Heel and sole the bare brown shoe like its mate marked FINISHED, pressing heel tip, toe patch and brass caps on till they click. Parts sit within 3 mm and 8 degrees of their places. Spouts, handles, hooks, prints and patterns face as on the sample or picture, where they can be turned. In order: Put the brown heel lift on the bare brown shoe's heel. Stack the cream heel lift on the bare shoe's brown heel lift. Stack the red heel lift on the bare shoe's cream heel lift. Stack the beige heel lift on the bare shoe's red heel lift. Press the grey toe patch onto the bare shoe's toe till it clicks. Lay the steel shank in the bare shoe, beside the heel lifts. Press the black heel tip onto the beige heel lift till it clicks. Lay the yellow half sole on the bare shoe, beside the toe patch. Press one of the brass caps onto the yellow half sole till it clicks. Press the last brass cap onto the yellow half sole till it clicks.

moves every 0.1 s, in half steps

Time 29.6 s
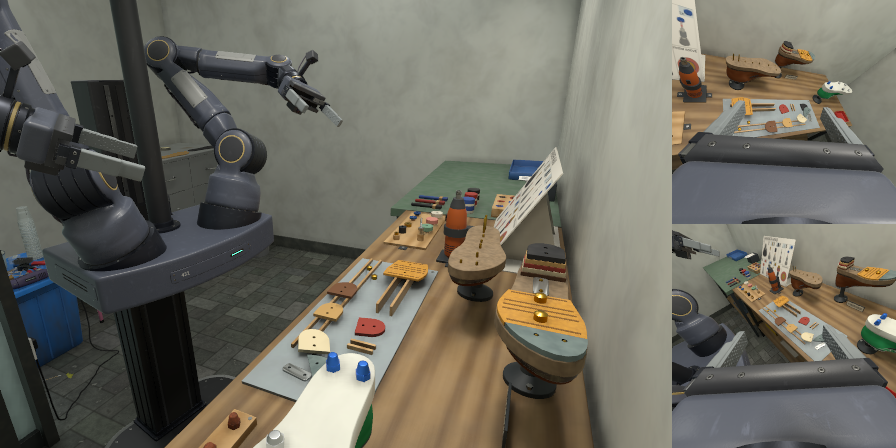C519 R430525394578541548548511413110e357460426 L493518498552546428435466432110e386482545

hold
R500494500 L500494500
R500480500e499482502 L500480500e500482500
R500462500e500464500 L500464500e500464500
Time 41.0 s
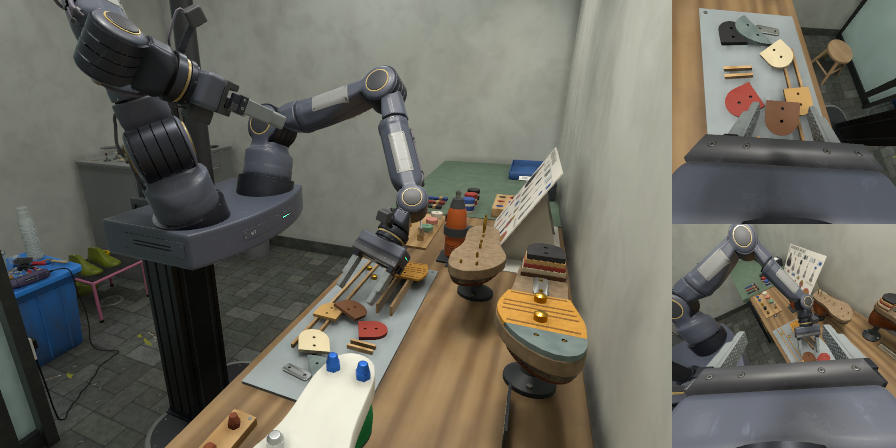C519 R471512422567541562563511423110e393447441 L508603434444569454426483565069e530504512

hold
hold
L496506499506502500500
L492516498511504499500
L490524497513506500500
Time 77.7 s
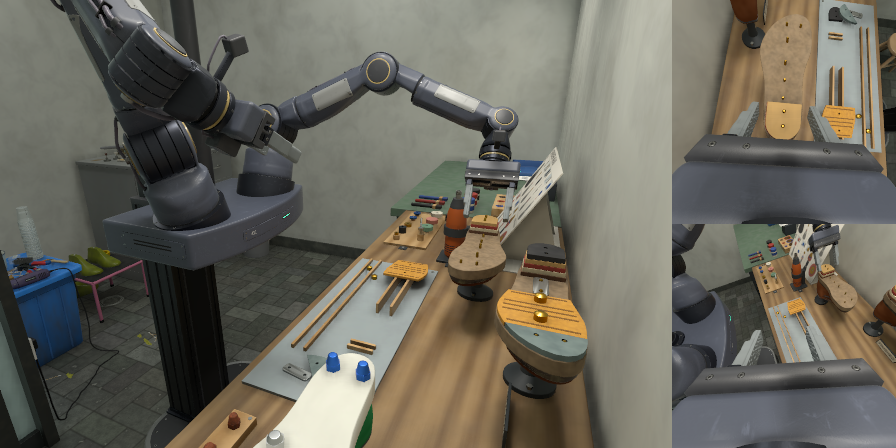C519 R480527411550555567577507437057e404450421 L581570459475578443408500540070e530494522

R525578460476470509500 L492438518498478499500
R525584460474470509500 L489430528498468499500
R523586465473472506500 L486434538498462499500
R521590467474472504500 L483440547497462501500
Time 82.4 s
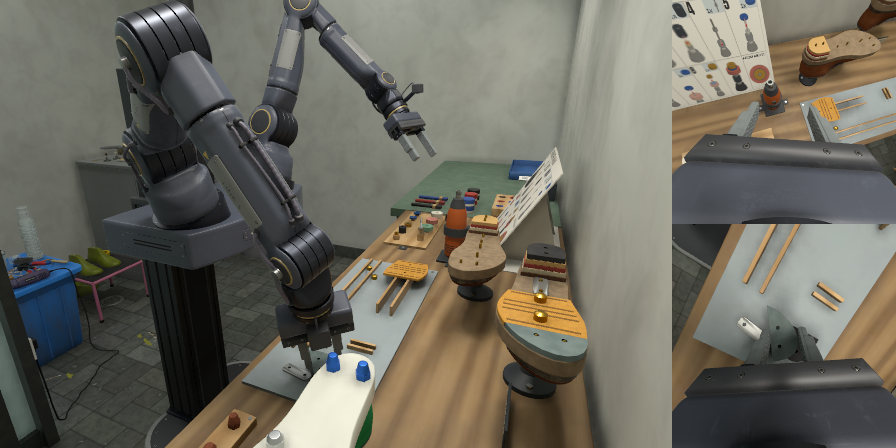C519 R494608391509595530598485516040e447488387 L559547517547574453429500430070e478449564

R515458507499528502500
R517456507501536503500
R516456509501538503500
R518456508501538503500
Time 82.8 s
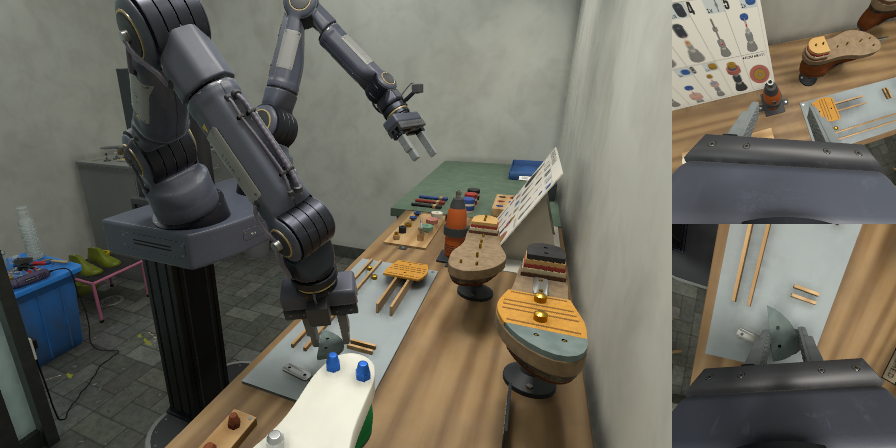C519 R498599392515595527599487491040e447481391 L559547517547574453429500430070e478449564

R522456509501538503500
R524458510502538501500
R524460510502540501500
R526460510501540503500
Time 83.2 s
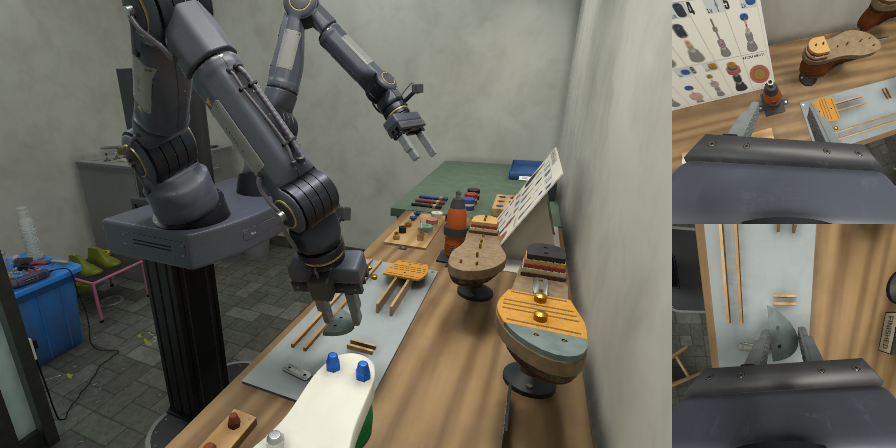C519 R503591394521595523592488463040e446474397 L559547517547574453429500430070e478449564

R528462511501538503500
R529464513502538501500
R529466513504538501500
R532466512504538501500
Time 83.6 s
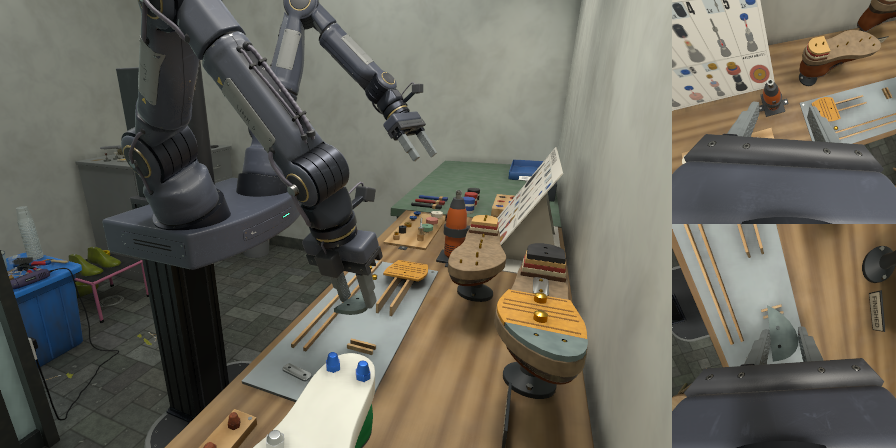C519 R510583397526595519579491439040e448468404 L559547517547574453429500430070e478449564

R534468513502538501500
R533470515502538501500
R535472515502538501500
R537474516502538501500
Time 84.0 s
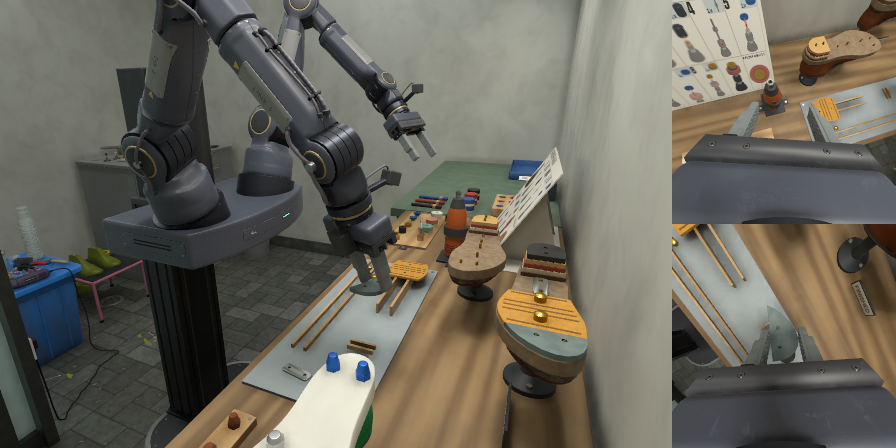C519 R517578399529595512559492419040e451464412 L560547517547574453429500430070e478449564

R537476516502538501500
R538478514502538501500
R539480516503540499500
R539484516503538499500
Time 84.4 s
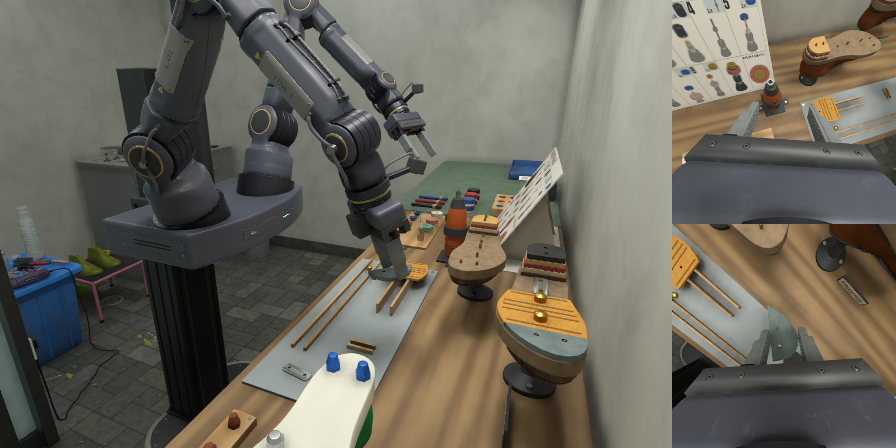C519 R526573403532595505533494406040e456462421 L560547517547574453429500430070e478449564

R541484517503538499500
R539486516503538499500
R541486517503540499500
R541488517503538499500
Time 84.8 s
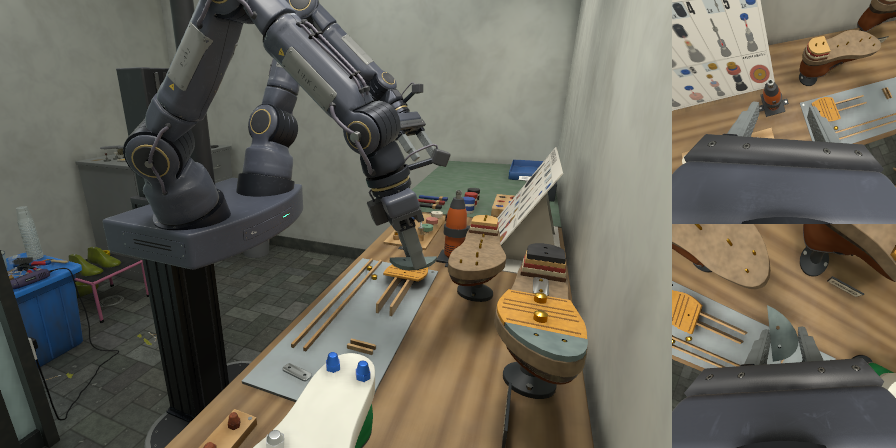C519 R535571406533594498506496400040e462463432 L560547517547574453429500430070e478449564

R541490517503538499500e532514546
R539492516503538499500
R540494514503540499500
R539496516503538497500e539526564
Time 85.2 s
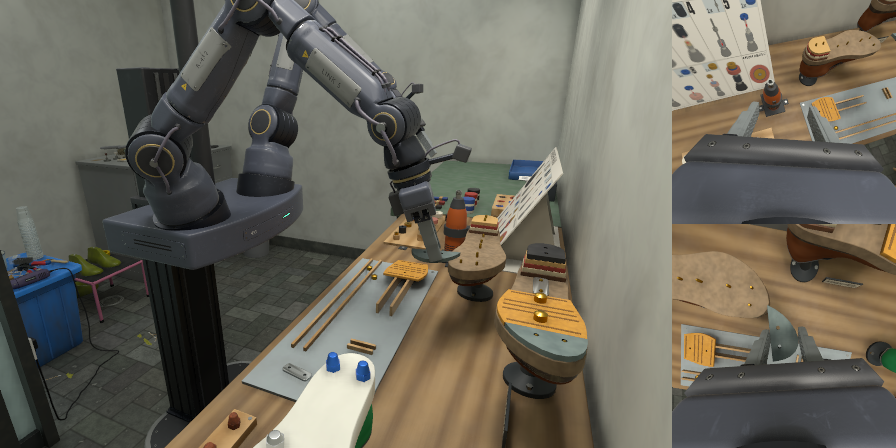C519 R544569409532594491478498403040e469466442 L560547517547574453429500430070e478449564

R537496516501536496500e539530571
R531496514501530498500e533530563
R524496510501522498500e526528546
R513498504501514498500
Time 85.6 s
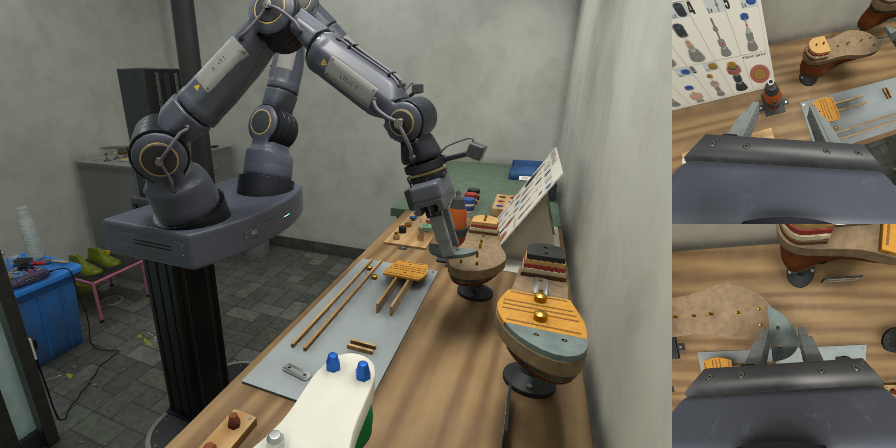C519 R550569412531594485459500409040e475472455 L560547517547574453429500430070e478449564

hold
hold
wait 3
R497500497
hold
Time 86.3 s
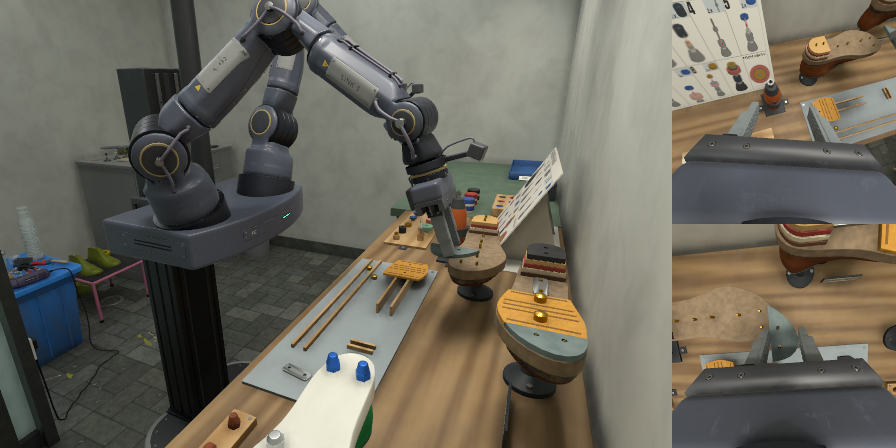C519 R551569412531594485458500409040e476472456 L560547517547574453429500430070e478449564

hold
hold
R517502507e517518514
R534506517502500501500e528536525
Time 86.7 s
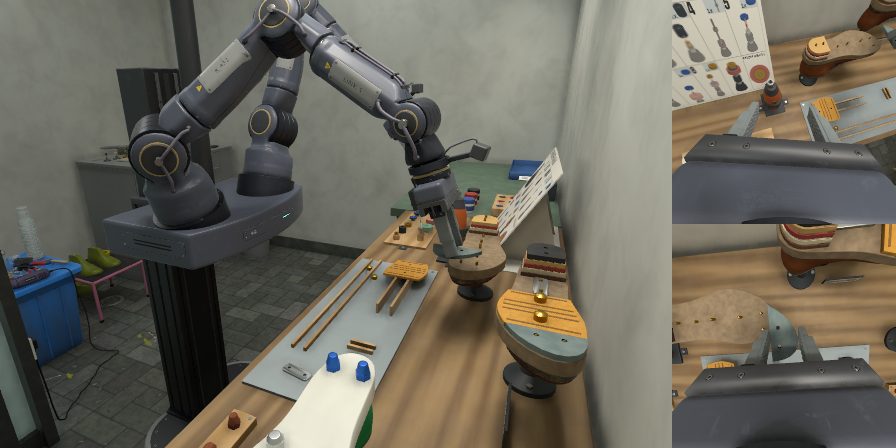C519 R553570413531594485458500409040e477473457 L559547517547574453429500429070e478449564

R542508519e533544529
R538508518e528542525
R527510513e521534519
R513514506e515526513
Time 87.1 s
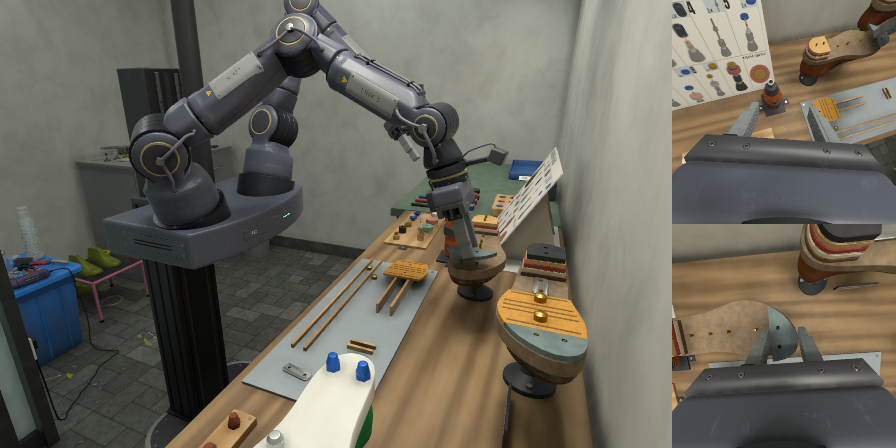C519 R560572416531594486458500409040e483482463 L560547517547574453429500429070e478449564

R502516501e510518507
R496518499e508516507
R496518499
R498518499
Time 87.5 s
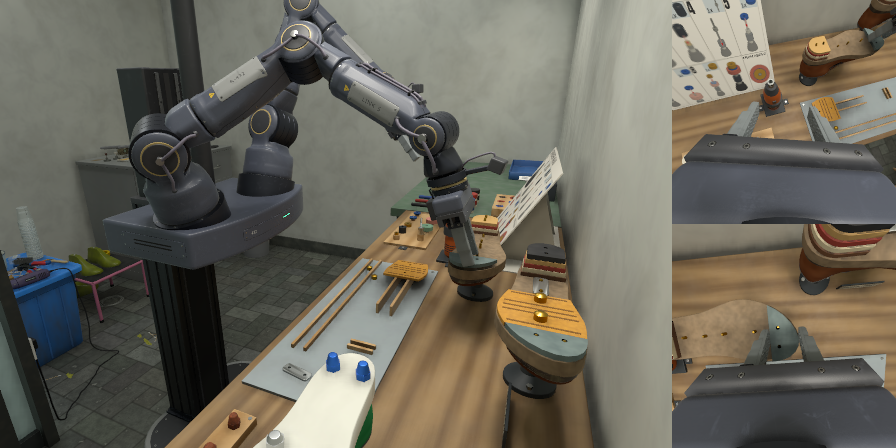C519 R561576416531594486458500409041e484485464 L560547517547574453429500430070e478449564

R499520497
R501520498
R501528498
R501534496
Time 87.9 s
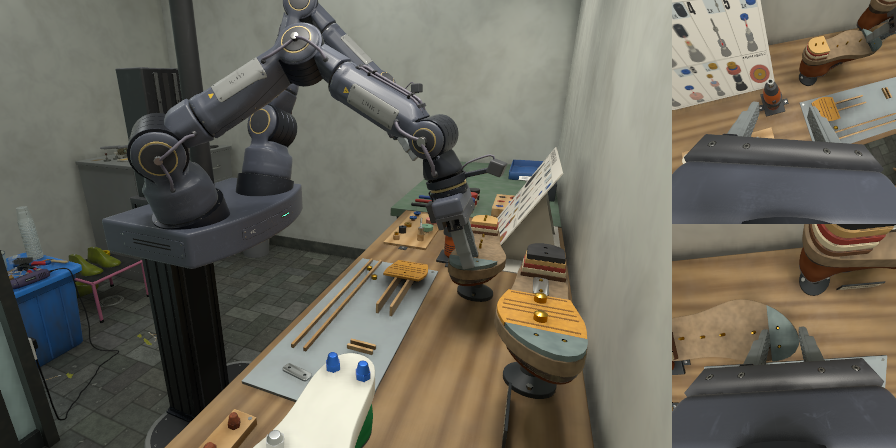C519 R561577416531594485458500409041e485486464 L559547517547574453429500430070e478449564

hold
hold
hold
R501520498
R498508499
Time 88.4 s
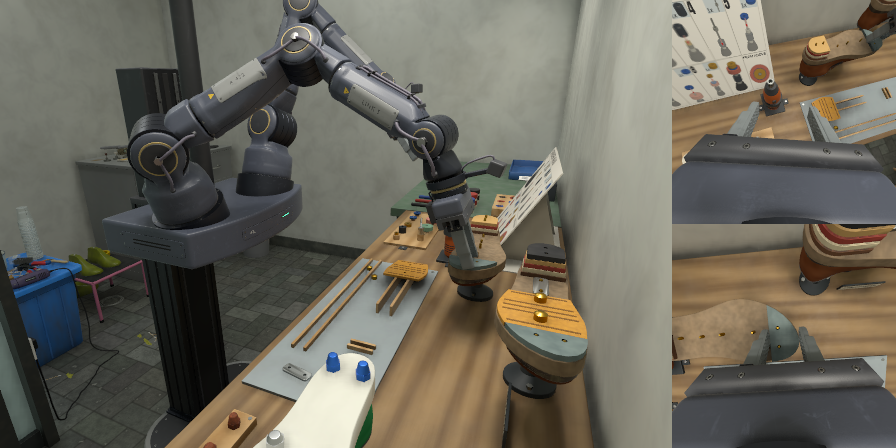C519 R561577416531594485458500409041e485486464 L559547517547574453429500430070e478449564

R498500499
R496494499
hold
hold
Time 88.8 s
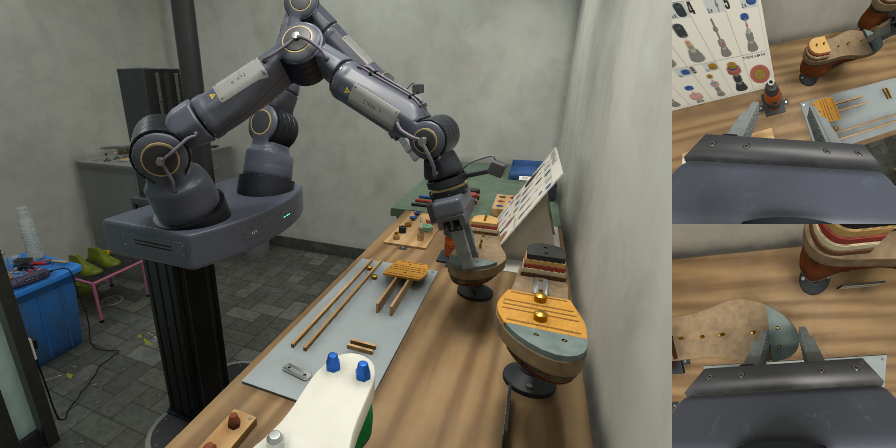C519 R561577416531594486458500409041e485486464 L560547517547574453429500430070e478449564

R498492499
hold
R498492499500500500510
hold
hold
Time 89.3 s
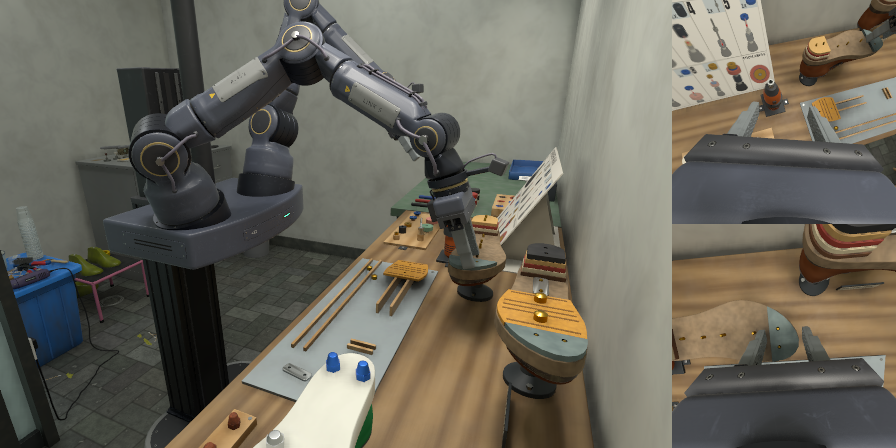C519 R561576416531594485458500409051e485485464 L560547517547574453429500430070e478449564

hold
R494500500
R481488494501502498500
R462474488499502496500
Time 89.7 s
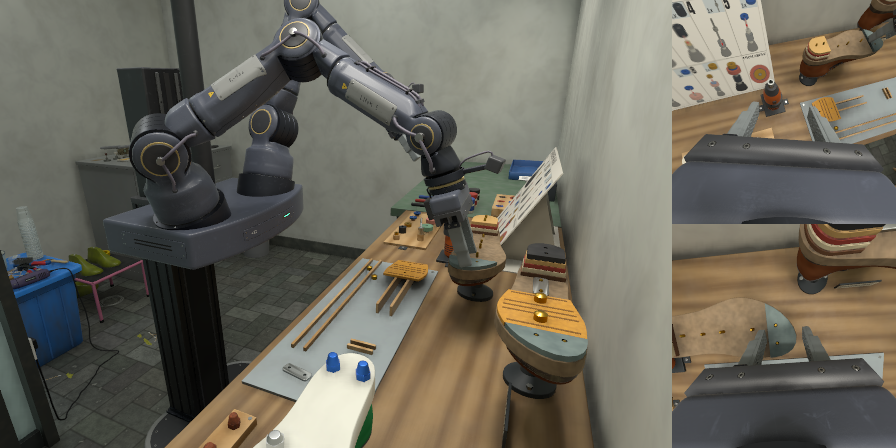C519 R559574416531594485457500410051e484484464 L560547517547574453429500430070e478449564

R435470480498502493500
R412476473496504492500
R397484466494506492500
R396490465494506492500
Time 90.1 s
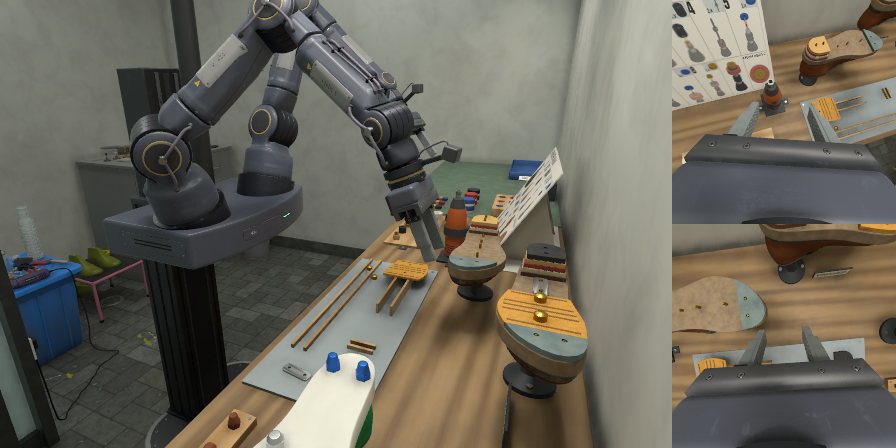C519 R540570410536591481455500411051e474470463 L560547517547574453429500430070e478449564

R395496467496506492500
R393500467497506491500
R396508465495506490500
R396518465494506492500
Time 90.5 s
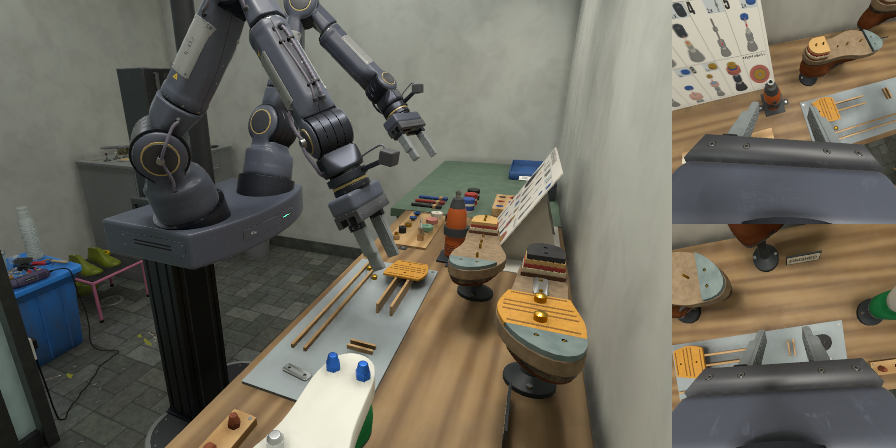C519 R519571403542588476451500413051e460458449 L560547517547574453429500430070e478449564

R408528471495506494500
R418534473495504494500
R424540474495504494500e438516363
R432542477496504492500e453530387
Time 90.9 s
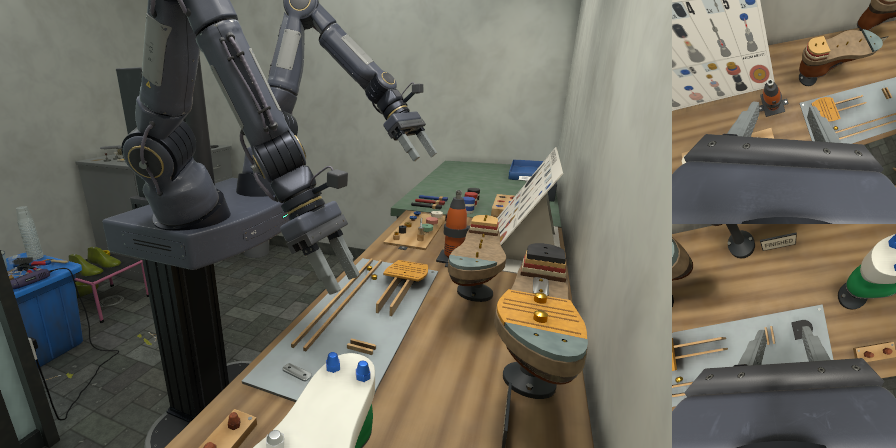C519 R502578397545585472448499415051e445456422 L559547517547574453429500430070e478449564

R437550480496504492500
R436562478496506492500
R436574478497506491500
R441582482495506490500
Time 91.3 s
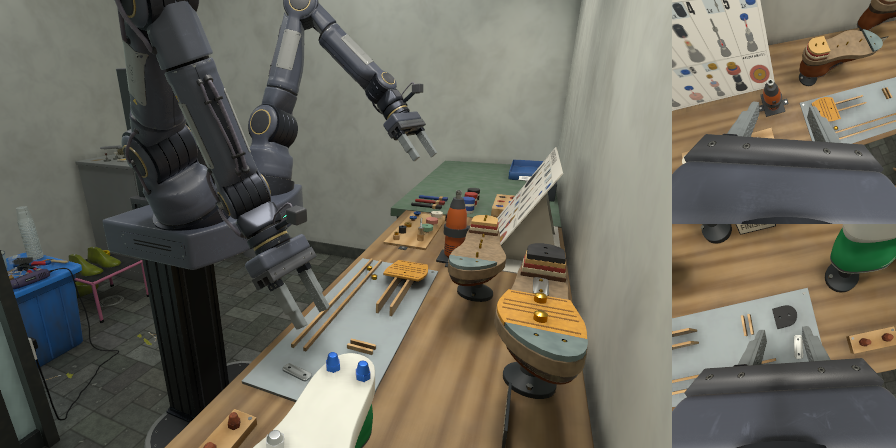C519 R489592392549581468445500417051e441467401 L560547517547574453429500430070e478449564

R448582484495504490500
R461566490496504492500
R473544492
R487522496
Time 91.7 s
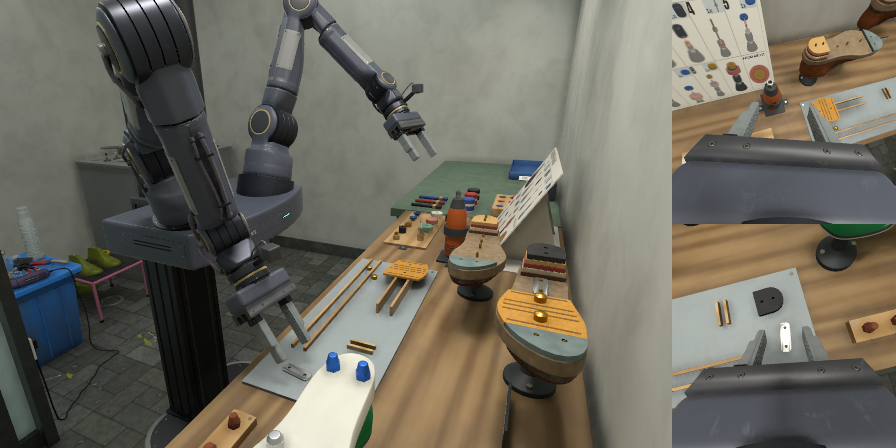C519 R482605390551578465443500418051e442485386 L559547517547574453429500430070e478449564

R494508500498500499500
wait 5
R499498502
hold
hold
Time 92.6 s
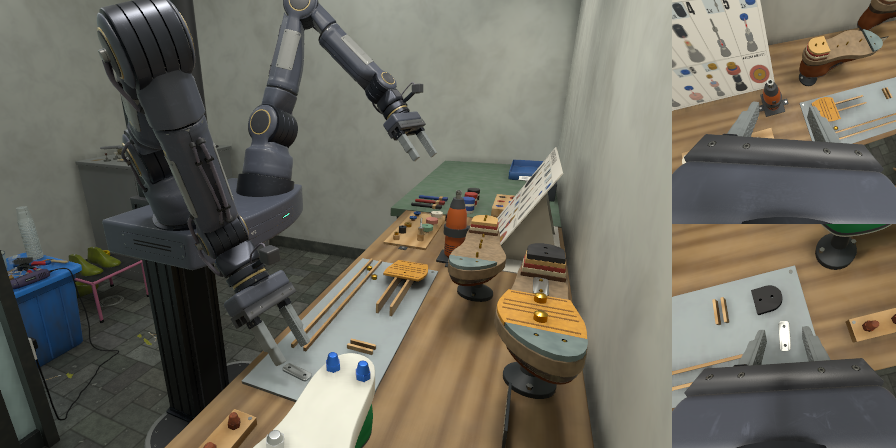C519 R482605390551578464443500418051e443486385 L559547517547574453429500430070e478449564

hold
R506510495500500500482
R511520493
R510526495
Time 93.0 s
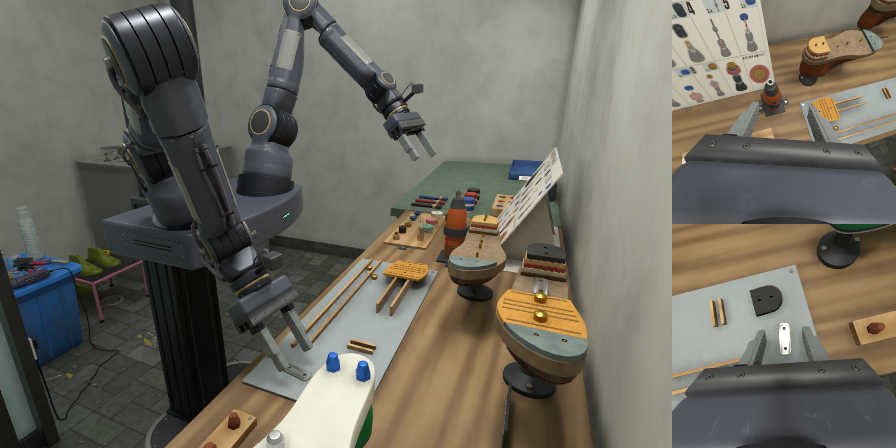C519 R483608389551578464443500418051e444488385 L559547517547574453429500430070e478449564

R506524495
R503522499
R500518500e500526487
Re495518490
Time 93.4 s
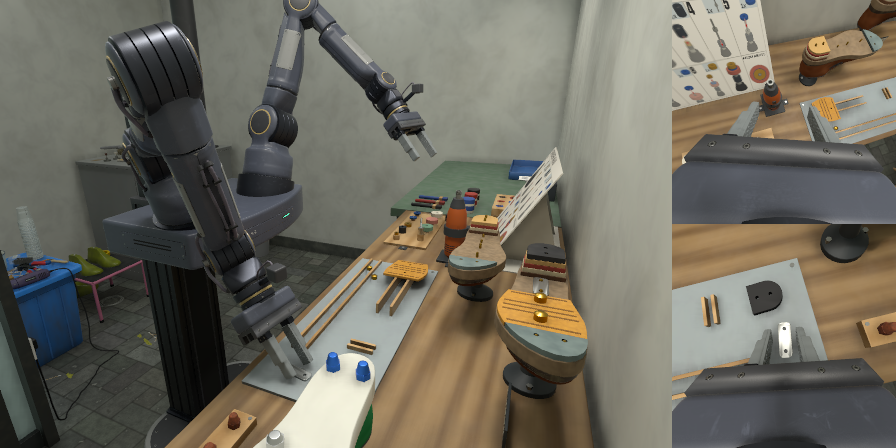C519 R484613389551578464443500418033e445494382 L560547517547574453429500430070e478449564

hold
hold
R499500502500500500466
hold
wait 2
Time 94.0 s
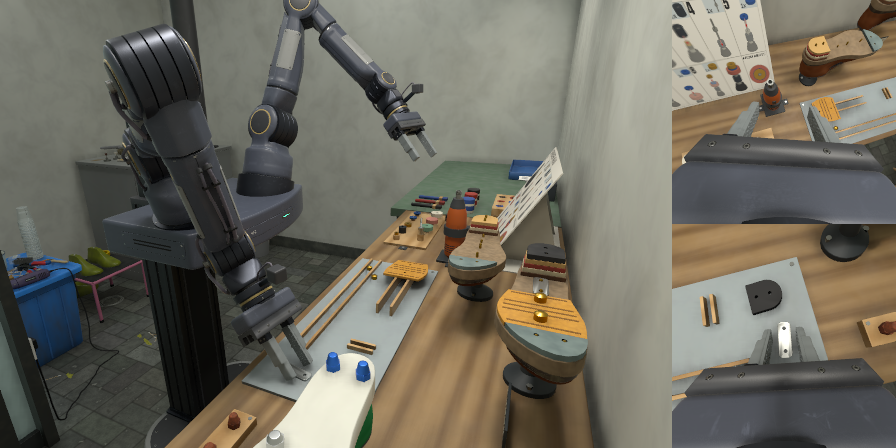C519 R484613389551578464443500418033e445495382 L559547517547574453429500430070e478449564

hold
R497498501
R499494502
R506480506500494500500
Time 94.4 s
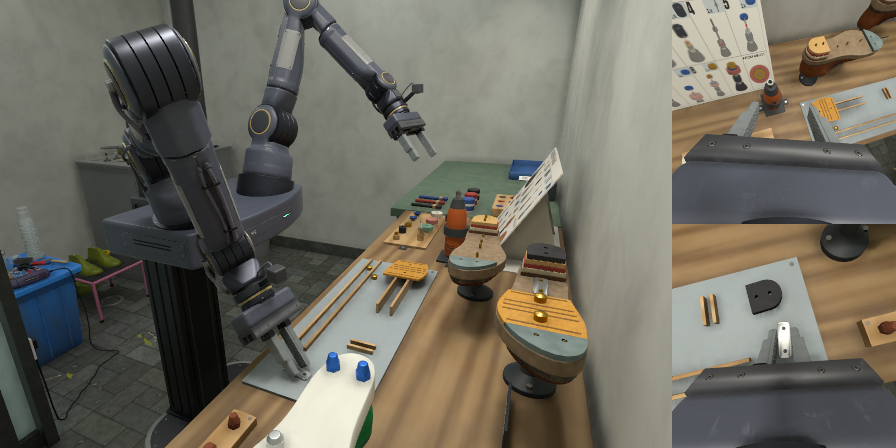C519 R484613389551578464443500418018e445495382 L559547517547574453429500430070e478449564

R517462512500488500500
R528446519500478500500
R536436526500468500500
R543432530500462500500
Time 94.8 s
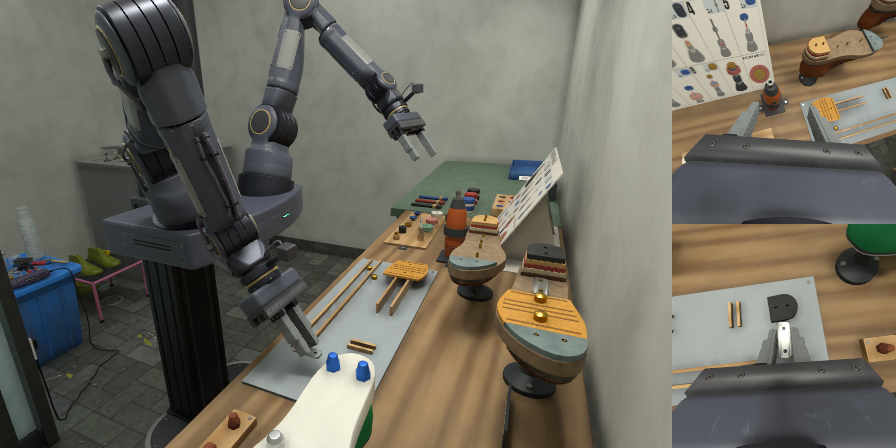C519 R488604392555578470453500412018e442483387 L560547517547574453429500430070e478449564

R546436533500462500500
R550440534501464498500
R554442536501462498500
R557446539500462500500
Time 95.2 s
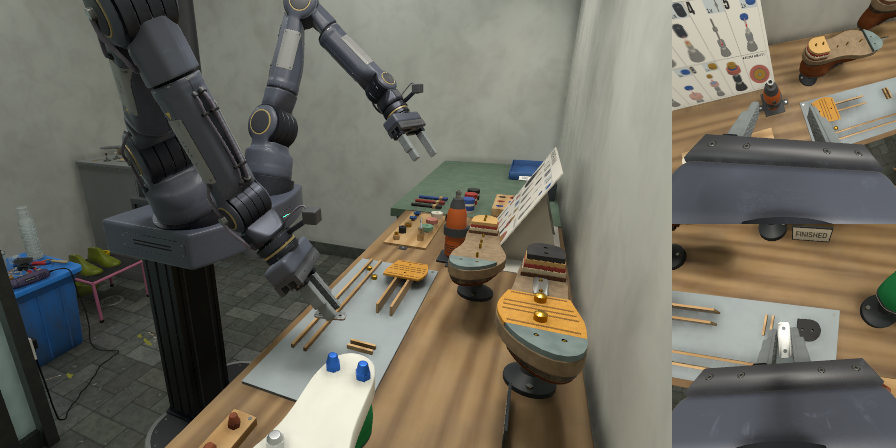C519 R500590400562578489482500402018e436472393 L560547517547574453429500430070e478449564

R560452542500462500500
R560456542500462500500
R562460542501462498500
R564464545501462498500
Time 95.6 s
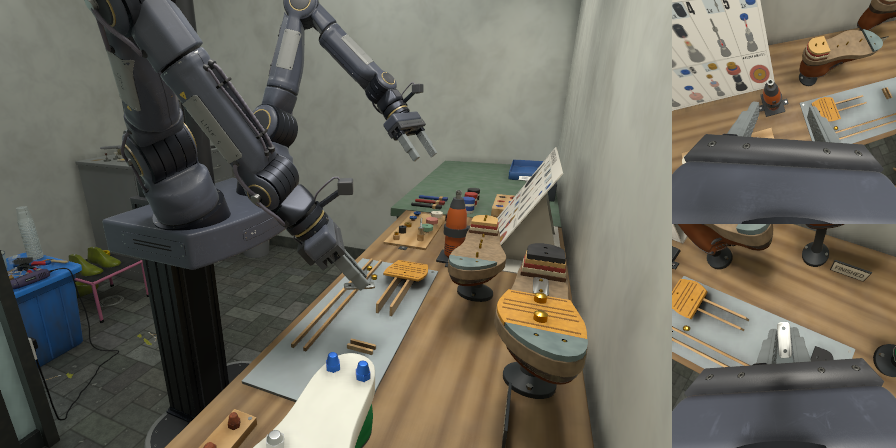C519 R513581408562578506510500400018e435469395 L560547517547574453429500430070e478449564

R565468546501462498500
R565472546500464500500
R565474546500462500500
R565476546501462498500e529542475
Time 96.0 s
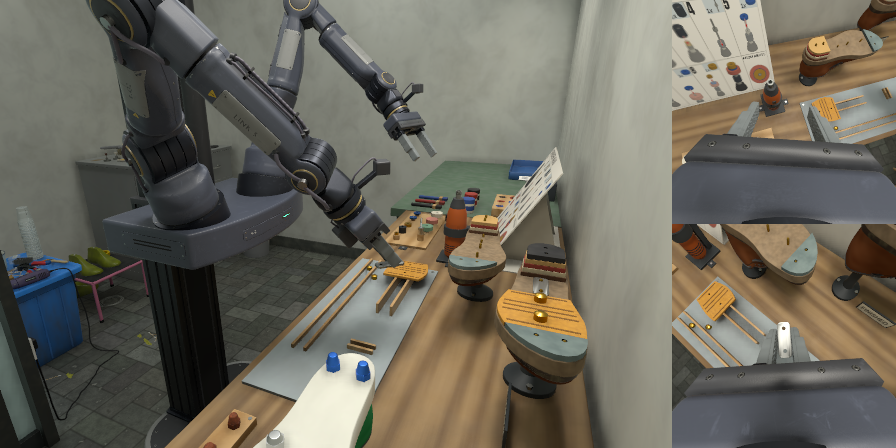C519 R527575418558578522536500407018e439474393 L560547517547574453429500430070e478449564

R567478546501462498500e536550473
R567482546500464500500e546554481
R565486546500464500500e552554489
R565488546501464498500e559554498
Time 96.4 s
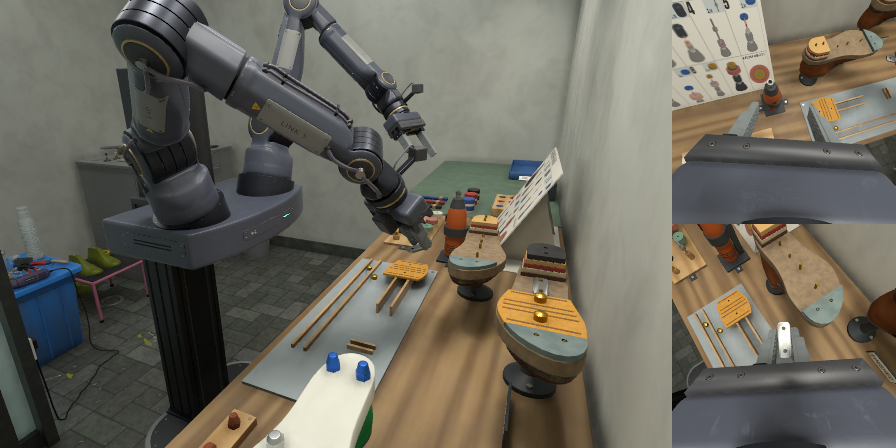C519 R540572426551578536558500418018e448485389 L560547517547574453429500430070e478449564

R565488546501462498500e565556506
R565490546500462500500e571558514
R564492545500464500500e574560523
R562494544501466498500
